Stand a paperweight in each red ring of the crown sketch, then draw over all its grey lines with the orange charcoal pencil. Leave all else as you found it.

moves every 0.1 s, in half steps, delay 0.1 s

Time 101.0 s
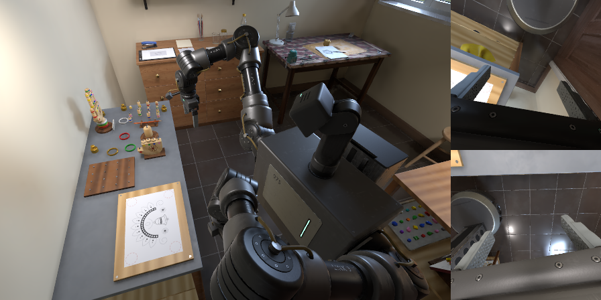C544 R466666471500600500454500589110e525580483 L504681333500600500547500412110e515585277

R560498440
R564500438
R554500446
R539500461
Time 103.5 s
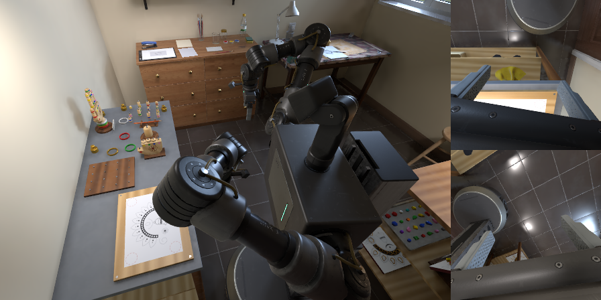C544 R541666492500600500502500600110e601579488 L502682372500600500499500400110e485585318

R502500500 B500500418
B500500417
B500500416
B500500416
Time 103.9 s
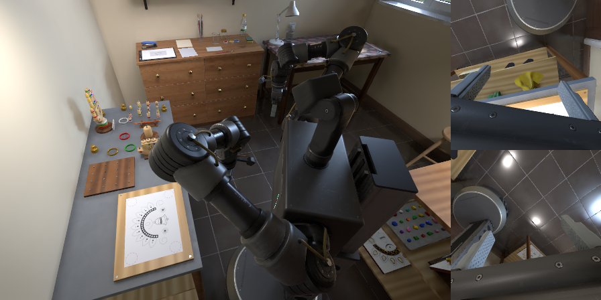C544 R576666497500600500526500596110e634579479 L508682391500600500474500404110e478585343

B500500415
B500500415
B500500416
B500500417
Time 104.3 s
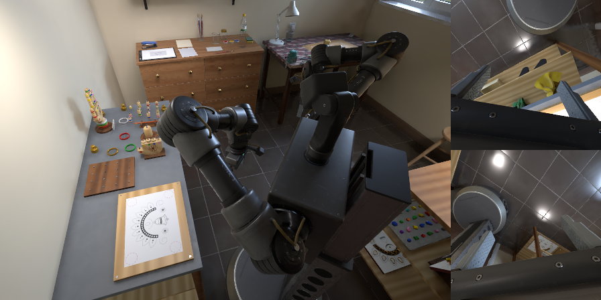C544 R608666495500600500547500588110e656579466 L518682406500600500453500412110e478585363

B500500420
B500500423
B500500425
B500500428
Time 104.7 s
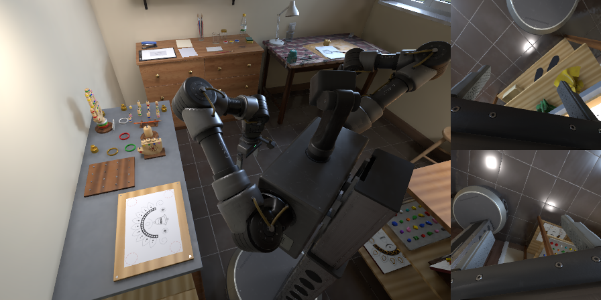C544 R640666484500600500567500574110e680579444 L532682419500600500433500426110e482585388

B500500432
R498500500 B500500437
B500500441
B500500447
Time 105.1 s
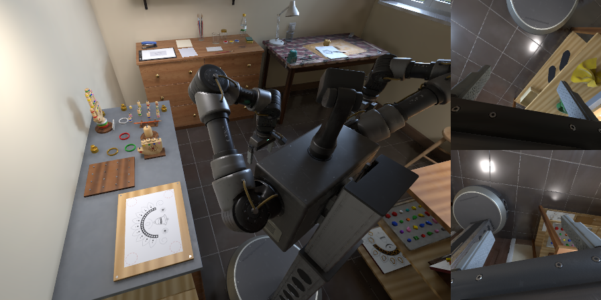C544 R665666469500600500581500559110e697579421 L546682428500600500419500441110e491585407

B500500450
B500500457
L498498500 B500500463
R498498500 B500500469
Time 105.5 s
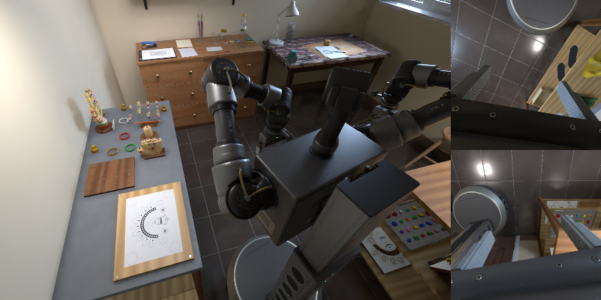C544 R680666456500600500588500547110e705579403 L556681432500600500412500453110e500585420

L498500500 B500500475
B500500482
R498500502 L498500498 B500500489
B500500496
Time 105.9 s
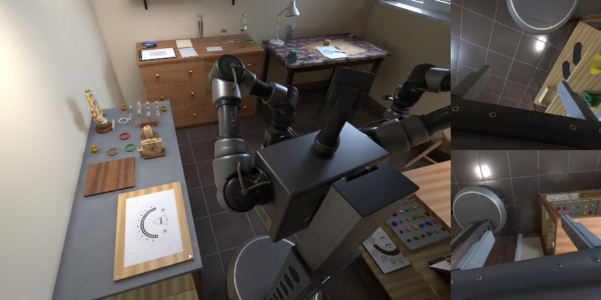C544 R686666449500600500591500541110e708579393 L561681433500600500409500459110e505585426

L498500500 B504500499
B511500500
B520500500
B529500501
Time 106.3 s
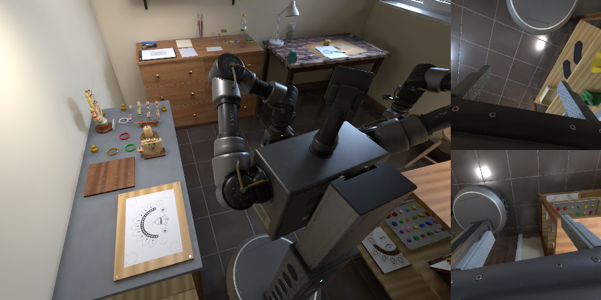C544 R685666452500600500591500540110e707579397 L560681437500600500409500459110e503585431

B537500501
B545500500
B551500500
R498500502 B557500500
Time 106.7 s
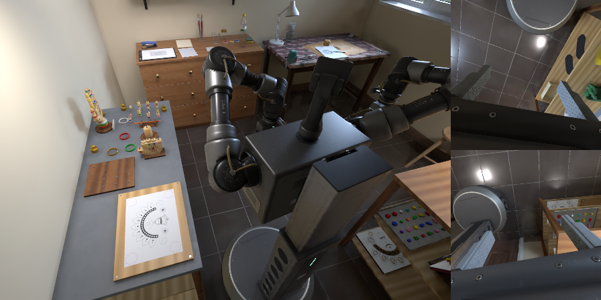C544 R678666467500600500591500541110e702579409 L553681452500600500409500459110e498585442

B561500500
B566500500
B568500500
B569500500
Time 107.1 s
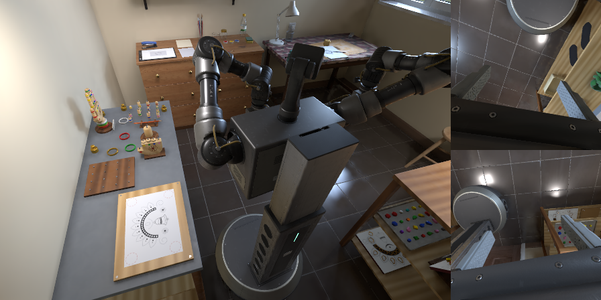C544 R667666492500600500591500541110e691579433 L542681477500600500409500459110e487585467

B571500500
B570500500
B567500501
B564500501
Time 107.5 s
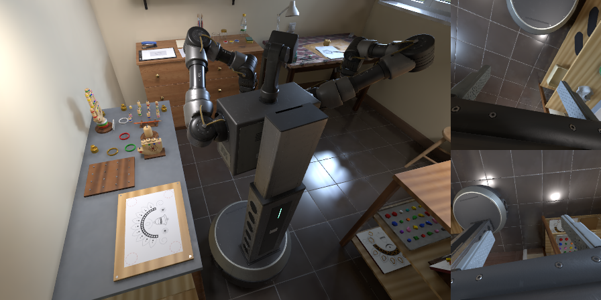C544 R653666524500600500591500541110e676579467 L528682508500600500409500459110e472585501

B560500500
B555500500
B549500500
B542500500
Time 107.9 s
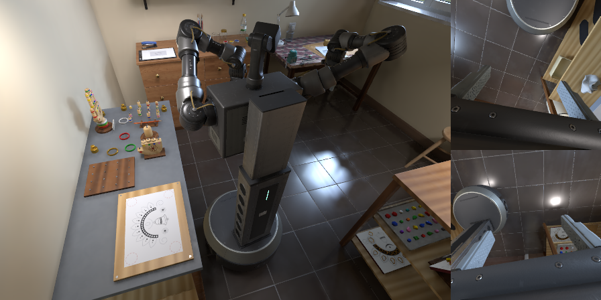C544 R644666544500600500591500541110e668579485 L519682528500600500409500459110e464585518

B535500500
B526500500
B517500500
B509500500
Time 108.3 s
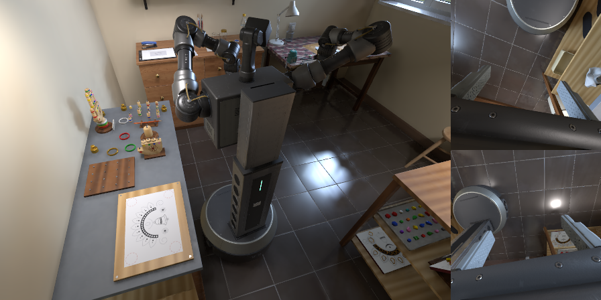C544 R638666557500600500591500541110e661579499 L513682541500600500409500459110e458585533

B503500503
B500500509
B500500519
B500500529
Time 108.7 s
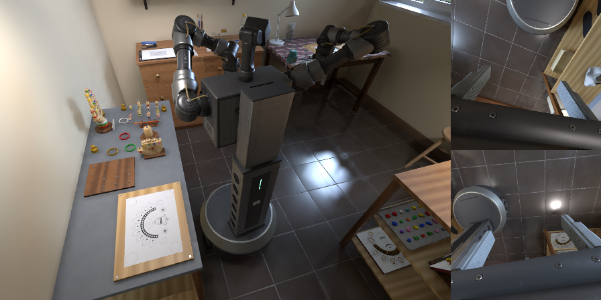C544 R636666560500600500590500543110e659579505 L511681541500600500410500457110e455585533

R496500502 B500500539
R496498502 L496500500 B500500547
B500500554
R498498500 B500500561
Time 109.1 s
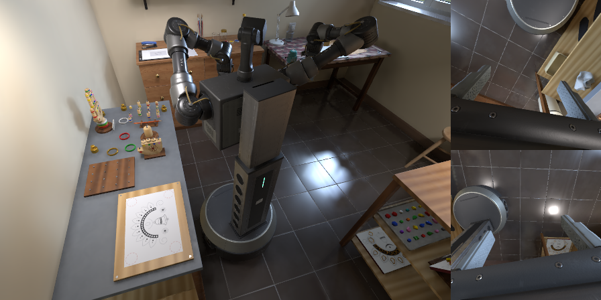C544 R621666574500600500583500555110e653579522 L501681538500600500417500445110e446585522

R498500500 B500500567
B500500573
R498500500 B500500576
B500500578
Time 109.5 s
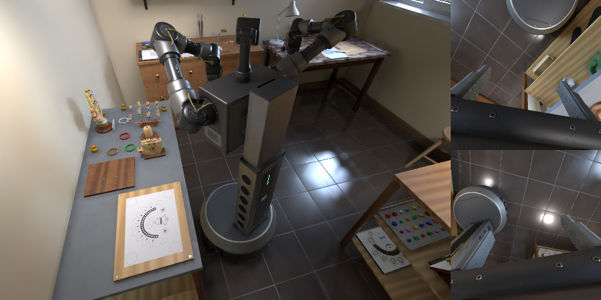C544 R596666591500600500570500572110e638579547 L486681529500600500430500428110e436585502

B500500580
L500500498 B500500582
B500500580
B500500578
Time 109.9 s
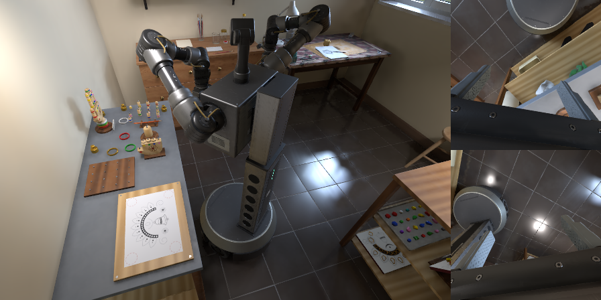C544 R567666601500600500553500585110e621579565 L473681518500600500447500415110e431585484

B500500576
B500500573
B500500566
B500500561
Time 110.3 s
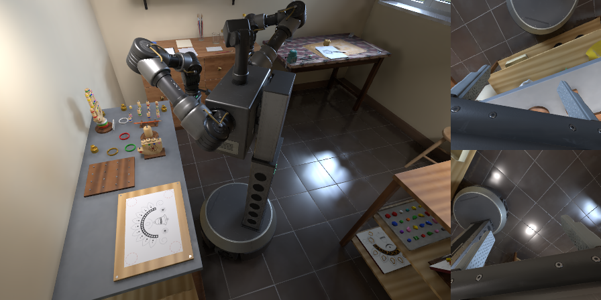C544 R532666606500600500530500595110e589579586 L461681502500600500470500405110e429585455

B500500553
B500500546
R502500500 B500500537
B500500527
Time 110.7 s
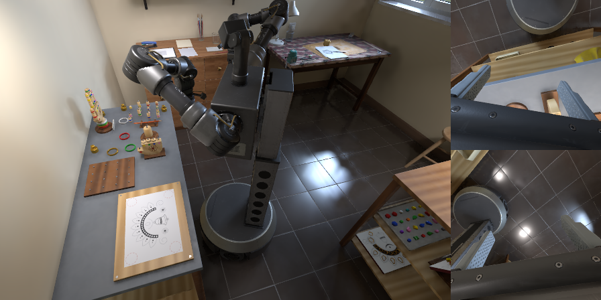C544 R514666605500600500517500598110e575579592 L457681492500600500483500402110e431585443

B500500518
R504500500 L502500502 B500500509
hold
hold
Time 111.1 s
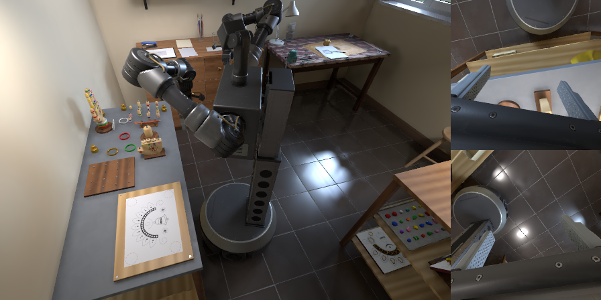C544 R508666604500600500513500599110e567579594 L456682489500600500487500401110e433585438

hold
hold
R486508498498496502479 L500486500502494502494
R470514497496490504460 L498472502504486502481
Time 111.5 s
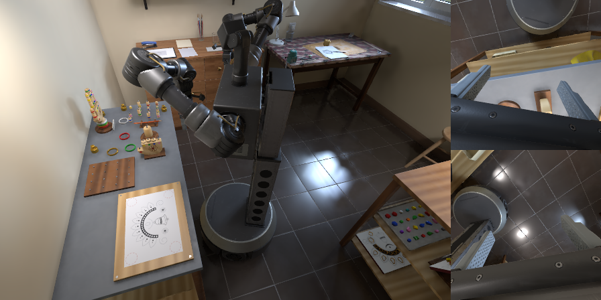C544 R508666604500600500513500599110e568579594 L456681489500600500487500401110e433585438

R440514490494484508460 L492456502506476504500
R411506481494480510460 L482450503508468506474
R389500472494478512460 L468452497512464506500
R385498466494478512465 L456462493512462504486
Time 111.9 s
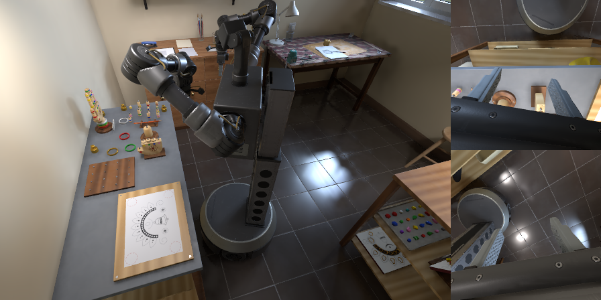C544 R495668602495600496501504600070e561582600 L454673490496600505505505400077e434581434

R383500464494478514500 L440474488514462504500
R383502466494478514500 L428484486514462504486
R385506468492476514500 L421494483514462504500
R385512466495476516500 L417498481514460504492
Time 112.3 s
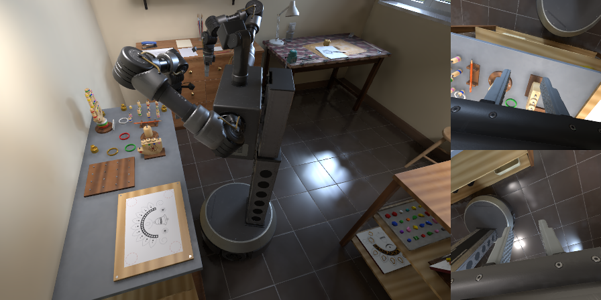C544 R472668595488599491486507599042e544584609 L442668488492599513530514406050e432579424

R387522466495476516500 L417500479514460502500
R387530466497478518500 L417500481514462502500
R391538470497478518500 L417500481516464499500
R393544470499478518500 L417498481518464499500e484518446
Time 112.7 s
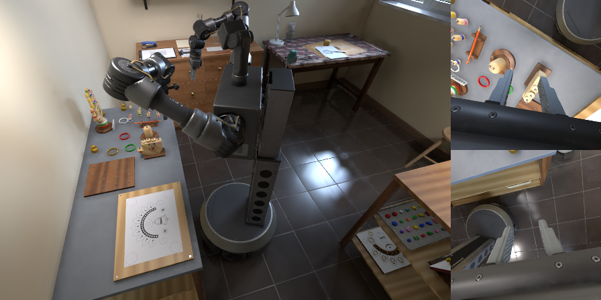C544 R447674588478596484468508594042e521587614 L424668483486597520556524421042e426584410

R393548470499478518500 L417498481518462499500
R393548470499478518500 L417498479518462499500
R395548469499478518500 L417500481518464497500
R397548469499478518500 L417502481518464497500
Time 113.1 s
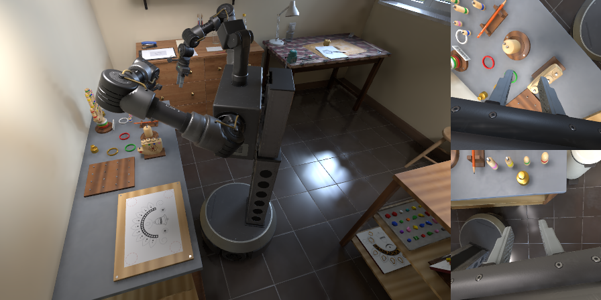C544 R427684582471593479453505588042e501590613 L407668480482594528574532441042e423589400

R399548469499478516500 L417506481518462497500
R407542473499480516500 L419510481518464497500
R427532478498484512500 L421514481518464497500
R451522486498490510500 L425518480520466495500
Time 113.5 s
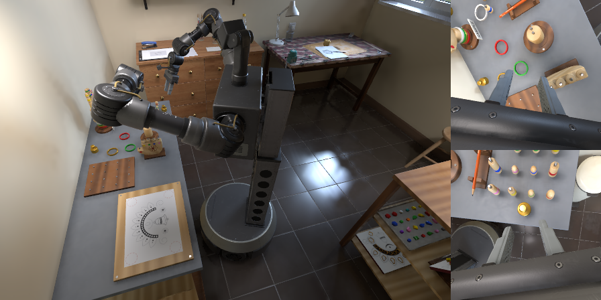C544 R410692577466590474443502582042e488594610 L393669476477591533586535462042e420594395

R476512493500494506500 L427520480522466493500
L427524480522468491500
R498498500 L427528482522468489500
L427534482524468489500
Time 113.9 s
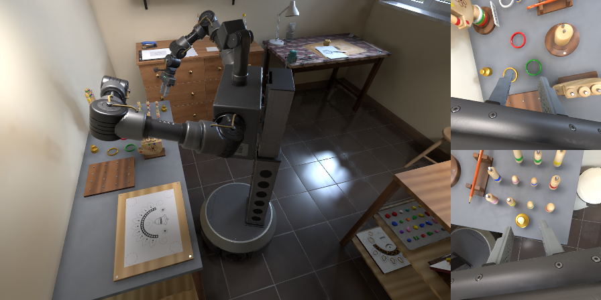C544 R406694575464589473440500580042e482597609 L378674473474588540593534487042e417603388

L427536482524468491500
L429538482524468491500
L429536482522468491500
L431538484522468489500
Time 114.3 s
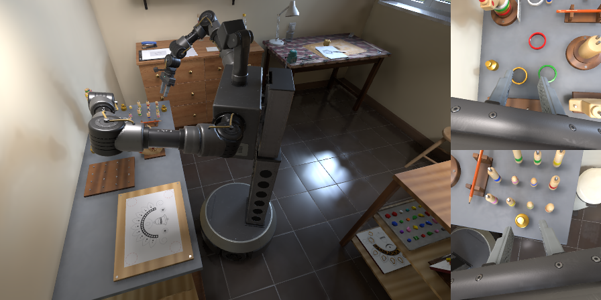C544 R405694576464589473440500580042e482597609 L362682469470582548595526516042e415617383

L429538484524468489500
L429538482524468491500
L427538480524468491500
R500500498 L429538480524468491500
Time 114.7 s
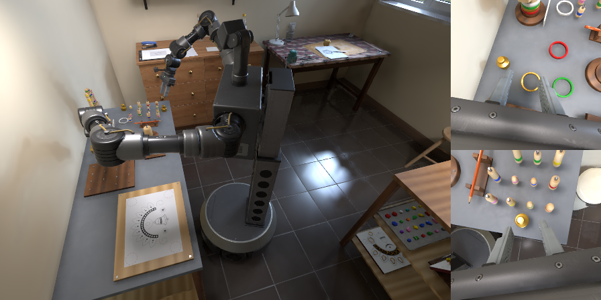C544 R406694576464589473440500580042e482597609 L350689466465578553591516537042e414625382

L431536482522470491500
L437534484520472491500
L450526488516478493500
L466518491512484496500
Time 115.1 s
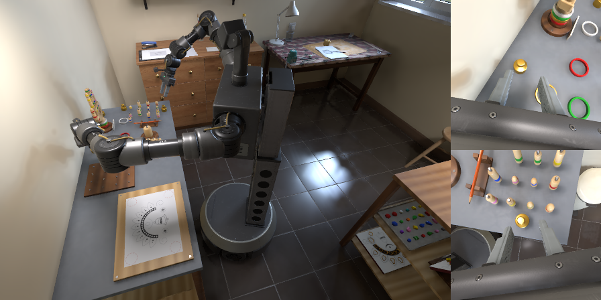C544 R405694575464589473440500580042e482597609 L337696462460572556583503556042e413635384

hold
L494502498
hold
hold
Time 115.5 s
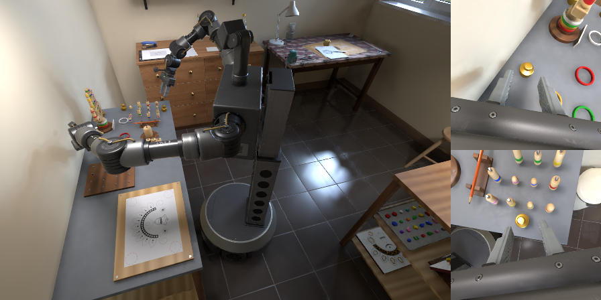C544 R406694575464589473440500580042e482597609 L333697462458571556580500560042e412638385

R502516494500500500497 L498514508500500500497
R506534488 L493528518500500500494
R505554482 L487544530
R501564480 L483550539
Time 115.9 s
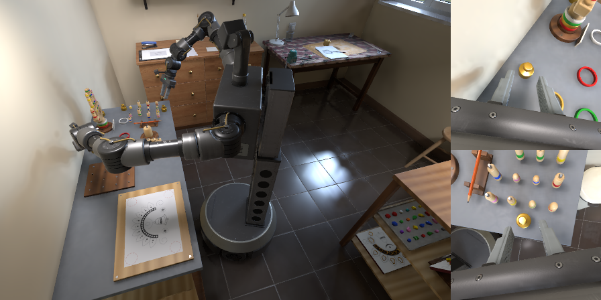C544 R406698574464589473440500580039e481598609 L333701464458571557580500560036e412639387

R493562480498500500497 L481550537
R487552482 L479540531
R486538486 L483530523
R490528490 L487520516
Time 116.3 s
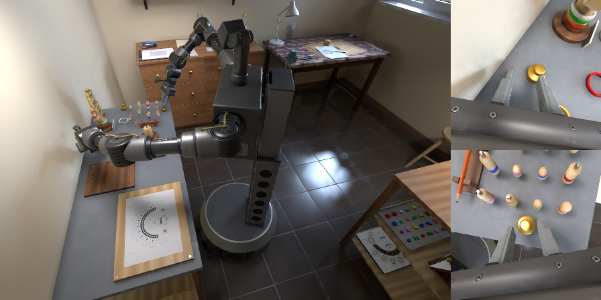C544 R404710570464589472440501580036e473606607 L328711471458571557580500560036e412646402

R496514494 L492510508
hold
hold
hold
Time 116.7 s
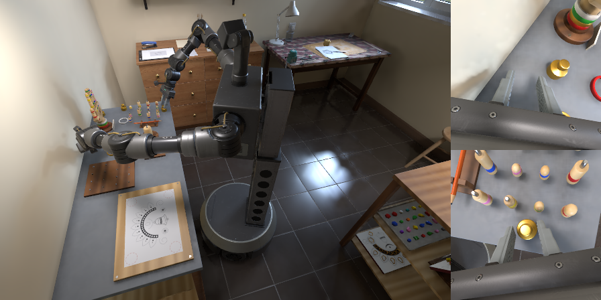C544 R404712569464589472440500580036e472607607 L327712472458571556580500560036e412647405

R500500500 L500500500
R500500500500500500464 L506494506
L518484511
L535470521
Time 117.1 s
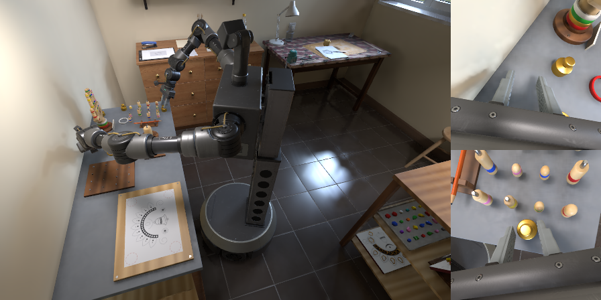C544 R404712569464589472440500580029e472607607 L328711473458571556580500560036e412647405

L551456532
L556452544
L552462552
L532488555
